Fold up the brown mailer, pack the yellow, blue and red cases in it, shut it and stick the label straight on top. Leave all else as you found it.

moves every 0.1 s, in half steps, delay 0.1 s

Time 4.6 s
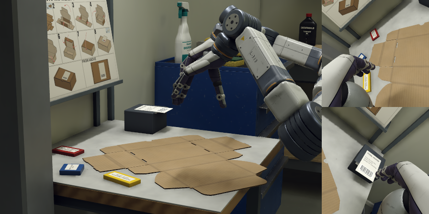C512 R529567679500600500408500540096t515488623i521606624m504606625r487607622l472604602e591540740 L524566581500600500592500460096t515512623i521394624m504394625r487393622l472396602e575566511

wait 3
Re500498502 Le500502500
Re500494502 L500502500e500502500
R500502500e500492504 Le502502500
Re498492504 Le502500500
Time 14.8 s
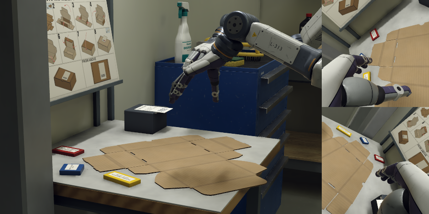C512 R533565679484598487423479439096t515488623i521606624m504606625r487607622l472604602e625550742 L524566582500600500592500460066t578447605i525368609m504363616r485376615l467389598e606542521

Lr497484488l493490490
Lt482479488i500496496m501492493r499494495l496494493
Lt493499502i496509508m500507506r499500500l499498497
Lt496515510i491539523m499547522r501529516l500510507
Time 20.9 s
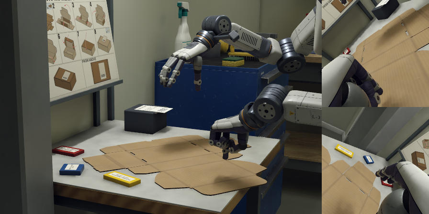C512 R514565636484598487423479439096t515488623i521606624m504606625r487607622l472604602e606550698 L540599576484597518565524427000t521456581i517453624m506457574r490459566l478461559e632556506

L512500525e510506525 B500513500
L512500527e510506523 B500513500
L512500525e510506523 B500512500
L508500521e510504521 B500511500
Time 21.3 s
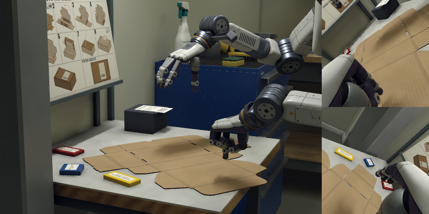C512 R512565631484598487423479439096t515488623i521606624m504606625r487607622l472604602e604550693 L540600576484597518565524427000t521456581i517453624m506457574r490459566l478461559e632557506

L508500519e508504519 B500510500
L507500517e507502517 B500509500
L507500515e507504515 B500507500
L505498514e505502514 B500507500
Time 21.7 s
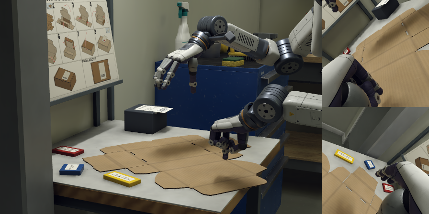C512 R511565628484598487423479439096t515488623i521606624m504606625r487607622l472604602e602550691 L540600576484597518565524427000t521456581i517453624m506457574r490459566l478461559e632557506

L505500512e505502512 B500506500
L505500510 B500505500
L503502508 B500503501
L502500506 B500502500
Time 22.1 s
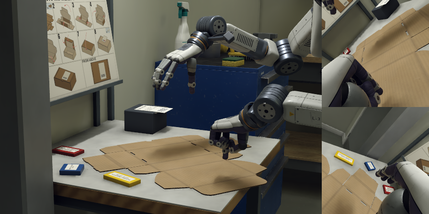C512 R510565626484598487424479439096t515488623i521606624m504606625r487607622l472604602e601550688 L540600576484597518565524427000t521456581i517453624m506457574r490459566l478461559e632558507

hold
hold
hold
R494504501t500501500i500499500m500499500r500499500l500499500
R469524509t500512501i500488501m500488500r500488500l500491505 L494502501e490504495
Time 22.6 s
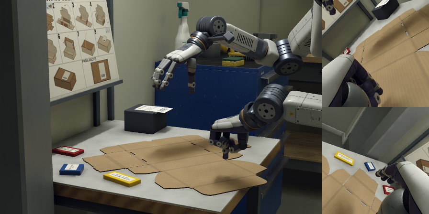C512 R510565626484598487423479439096t515488623i521606624m504606625r487607622l472604602e601550688 L540600576484597518564524427000t521456581i517453624m506457574r490459566l478461559e632558507

R441546519t500511501i500487501 L488502503e481508490
R424560524t500515501i500486501m500488500r500489500 L484504505e475510486
R418562525t500511500i500490500m500488500r500489500l501490504 L484504505e475508484
R418562525t500509501i500496500m500498500r500493500l501494502 L488506503e476506482
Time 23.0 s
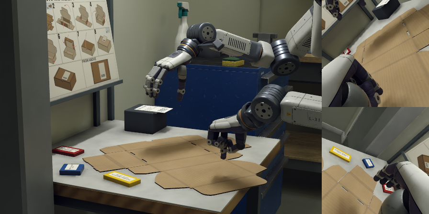C512 R501572629484598487423480439079t515500624i521592625m504595625r488595622l472596607e597550685 L539600577484597518565524427000t521456581i517453624m506457574r490459566l478461559e629559505

R420562525t500504500i500498500m500497500r500497500 L492506501e480504482
R420562525t500508500i500497500m500498500r500498500l500498500 L496508500e484500481
R420562525t501518498i500491500m500493499r500498500 L498510500e486498481
R424562522t500502500i500498500m500499500 L500510500e488498481
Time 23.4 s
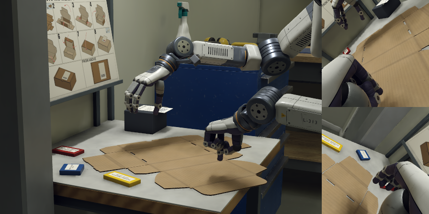C512 R483586634484598487424480439061t515511625i521585626m504588625r488588622l474586610e585547676 L537601577484597518564524427000t521456581i517453624m506457574r490459566l478461559e624560501

R431562520t500494500i500502500m500499500l499500500 L500510500e489498483
R457562514l500500499 L500508500
R482558505 L500510500
R498542502l499505498
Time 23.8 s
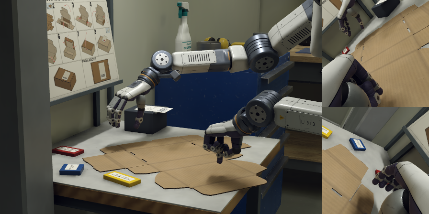C512 R472598637484598487423480439061t515510625i521585626m504586625r488586622l474582611e576544667 L537603577484597518565524427000t521456581i517453624m506457574r490459566l478461559e623559499

hold
hold
hold
R506514496 L506512496
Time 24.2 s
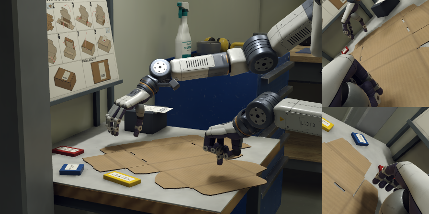C512 R472602638484598487423479439062t515509624i521586626m504586625r488586622l474584611e576545666 L537604577484597518564524427000t521456581i517453624m506457574r490459566l478461559e623559499

R509526493 L509526493
R515534491 L513534491
R511530493 L513532493
R508522495 L509522493
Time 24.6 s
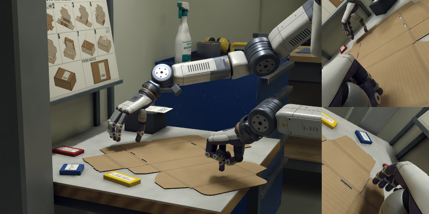C512 R474607636484598487423479439062t515509625i521586626m504586625r488586622l474584611e577546665 L539609576484597518564524427000t521456581i517453624m506457574r490459566l478461559e624558498

L504510498
hold
hold
L500500500
R500504500 L500504500
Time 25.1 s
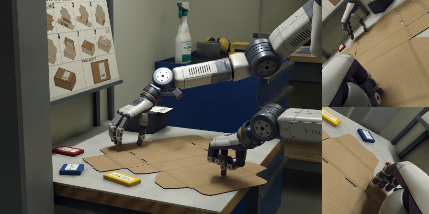C512 R474609636484598487423479439062t515509625i521586626m504586625r488586622l474584611e577547664 L540611575484597518564524427000t521456581i517453624m506457574r490459566l478461559e624558497

R500508500 L500508500
R500512500 L500512500
R500500500 L500498500
hold
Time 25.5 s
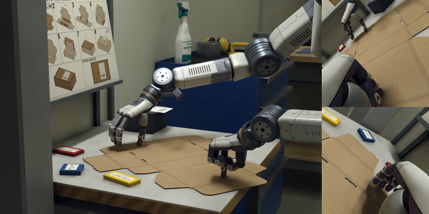C512 R474609636484598487423480439062t515509624i521586626m504586625r488586622l474584611e577547664 L540611575484597518564524427000t521456580i517453624m506457574r490459566l478461559e624558497

Rt500499500
hold
hold
hold
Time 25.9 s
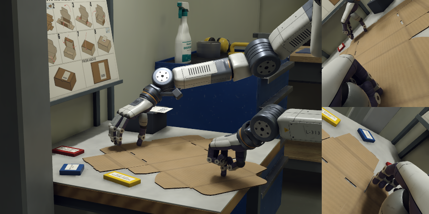C512 R474609636484598487423479439063t515508624i521586626m504586625r488586622l474584611e577547664 L540611575484597518564524427000t521456580i517453624m506457574r490459566l478461559e624558497

R500504500 L498504500
R500506500 L498508500
R502508500 L500508500
R504508502 L500508498
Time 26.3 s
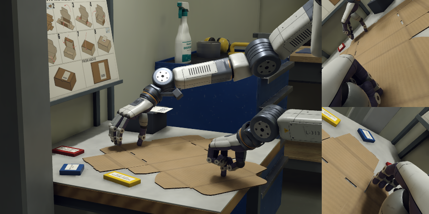C512 R474609636484598487423479439063t515508624i521586626m504586625r488586622l474584611e577547664 L539611576484597518564524428000t521456580i517453624m506457574r490459566l478461559e624558497

R519510510 L499508492500502498500
R536508519500498500500 L499508488500504498500
R550508526 L498508482498506498500
R556508525t500495500 L498508480i500499500
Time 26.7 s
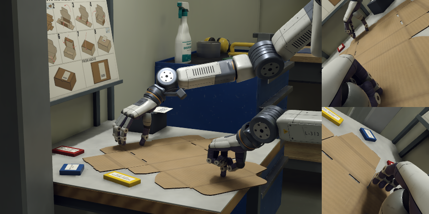C512 R478609638484598487424479439059t515512624i521586626m504586625r488586622l474584611e580549666 L539611575484597519563525427000t521456580i517452625m506457574r490459566l478461559e623557495

R558508523498498500500t500494500 L496508480496504498500
R558508523t501493500 L495508482498504498500
R558508521t501492500 L495508484498506498500
R560508521500498500500t501492500 L495508484498506498500
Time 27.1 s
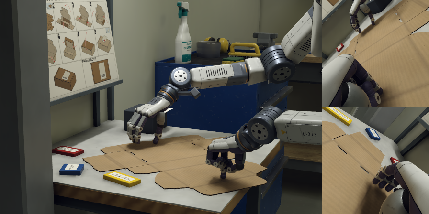C512 R489609642483598487424479438059t514512624i521586626m504586625r488586622l474584611e591554674 L539611572485597519561524425000t521456580i517453624m506457574r490459566l478461559e620556490

R560508519t501491500l500500499 L495508486496506498500
R560508519 L493508487496504498500
R560510517500498498500t502491500 L491508489496504498500
R562510517l498506498 L489508489496504498500
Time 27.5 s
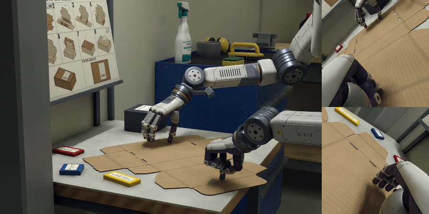C512 R500609646483598487425479437062t514509624i521586626m504586625r488586622l474581611e602556680 L538611569487597518559523422000t521456580i518453624m506457574r490459566l478461559e616555486

R561510515 L489508491498506498500
R561510513498498500500t502492500 L487508491498506498500i499498501
R561510513 L486508495t500499500
R561510511498498498500t504495500 L484508497496504498500i499496501
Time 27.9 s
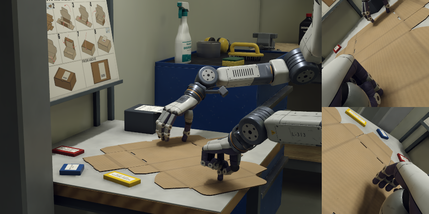C512 R512609649483598487426479436065t512506624i521586626m504586625r488586622l473584611e616557686 L536611568488598518556522420000t521456580i518455624m506457574r490459566l478461559e610554482

R561510509498498498500 L482508500496506498500
R559510509t505497500 L480508500
R541510507t505497500 L484508499498504500500
R520510502 Li498492502
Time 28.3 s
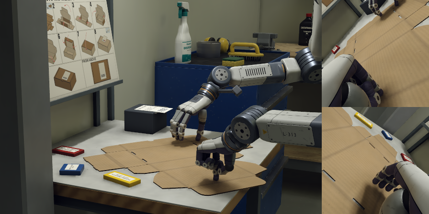C512 R522609651484598487426479436064t514507624i521586626m504586625r488586622l473584611e623556689 L533611568489598517554520418000t521456580i518456623m506457574r490459566l478461559e606555482

R506510499t504496500
Rl500500499 Li498491502
Li498493502
R502500500 L498496500
R502480500t504497501l499507498 L498476500i498492502
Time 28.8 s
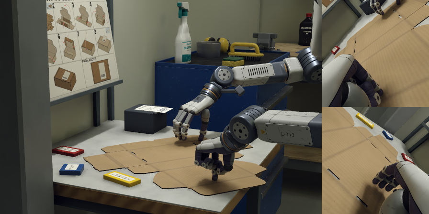C512 R523609651484598486426479436064t515507624i521586626m504586625r488586622l474581611e626556690 L533611568489598517553520418000t521456580i518455624m506457574r490459566l478461559e605555481

R481468492504502500500t503484499i500512500m500512500r500512500l498517495 L517466507498498498500
R448470478514508499500t499482499i500520499m500519500r500518500l498522492 L555472513498496498500i500498501
R417484465522514498500t497485498m500518500 L590488519496496496500i500499500
R400494458526518498500t497494499 L606496521496496496500i500501500e614480541
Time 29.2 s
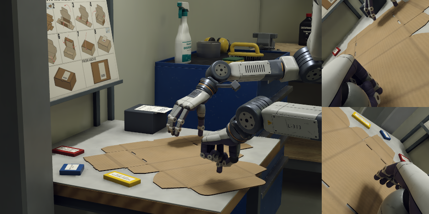C512 R515604648485599494423485438096t517488623i521604625m504603626r488602622l472600605e618556688 L541606570490598515555518418000t521456580i517451625m506457574r490459566l478461559e614554484

R394498459528520498500t498500500m500504500r500505500l500504498 L606498523496494496500e618472546
R392500457530520497500r500503500 L611498527496494496500e621460550
R392498457530520499500 L590504521496496498500e594462538
R392498457530520499500 L557514511e554474524
